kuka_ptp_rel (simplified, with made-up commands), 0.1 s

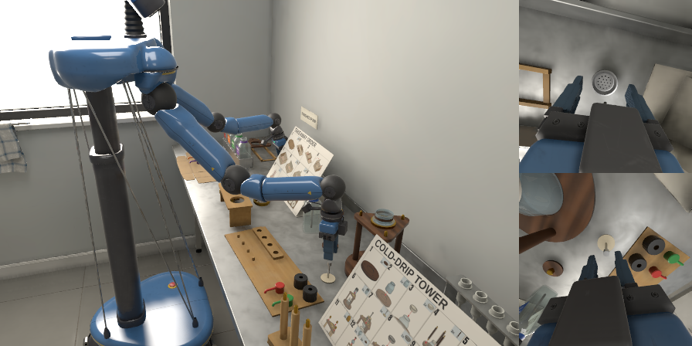R joints 41 43 60 0 -100 4, 538 -612 104, 4 -4 -100, -70 -71 0, 34. L joints 9 45 47 3 -77 -9, 730 310 57, 26 0 -97, 1 -100 0, 80. Torso joints 649. Base. Camera 2 -1535 824, 28 87 -40, 95 -30 1

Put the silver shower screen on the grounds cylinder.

R: PTP_REL {A1 -0.01, A2 -0.06, A3 -0.72, A4 0.00, A5 0.77, A6 0.01}
L: PTP_REL {A1 -0.01, A2 0.01, A3 -0.93, A4 0.00, A5 0.92, A6 -0.03}
